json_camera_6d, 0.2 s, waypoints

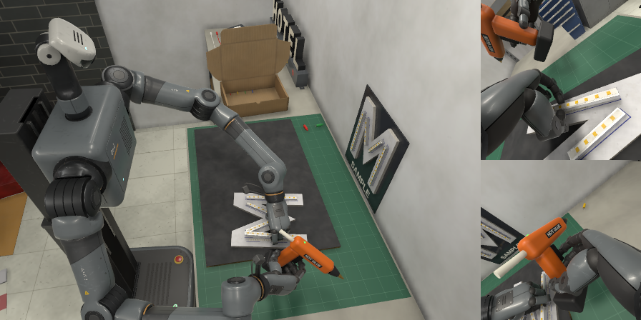R 130 282 956, 20 -37 91, 88 48 0, 39, tips 17 18 124, 27 84 125, 6 63 125, -14 66 121. L 114 261 1145, 2 73 68, -25 -65 71, 3, tips 17 -31 107, 25 -55 109, 6 -45 64, -14 -43 57. Base. Camera 1057, -1 -68 -73
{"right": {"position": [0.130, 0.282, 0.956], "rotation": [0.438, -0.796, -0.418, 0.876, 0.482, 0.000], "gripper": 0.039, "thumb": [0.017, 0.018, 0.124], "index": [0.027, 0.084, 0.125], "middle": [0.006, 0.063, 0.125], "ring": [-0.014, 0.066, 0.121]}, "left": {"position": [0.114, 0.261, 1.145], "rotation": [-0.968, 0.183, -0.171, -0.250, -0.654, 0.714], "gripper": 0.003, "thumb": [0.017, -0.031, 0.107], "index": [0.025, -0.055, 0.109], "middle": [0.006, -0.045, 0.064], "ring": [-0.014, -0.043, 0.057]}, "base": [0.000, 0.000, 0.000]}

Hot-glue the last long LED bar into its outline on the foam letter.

{"right": {"position": [0.130, 0.281, 0.956], "rotation": [0.435, -0.797, -0.418, 0.877, 0.480, -0.002], "gripper": 0.024, "thumb": [0.017, 0.027, 0.123], "index": [0.028, 0.079, 0.125], "middle": [0.006, 0.057, 0.123], "ring": [-0.014, 0.066, 0.121]}, "left": {"position": [0.114, 0.261, 1.145], "rotation": [-0.964, 0.195, -0.183, -0.267, -0.651, 0.711], "gripper": 0.000, "thumb": [0.018, -0.035, 0.106], "index": [0.025, -0.051, 0.107], "middle": [0.006, -0.045, 0.064], "ring": [-0.014, -0.043, 0.057]}, "base": [0.000, 0.000, 0.000]}
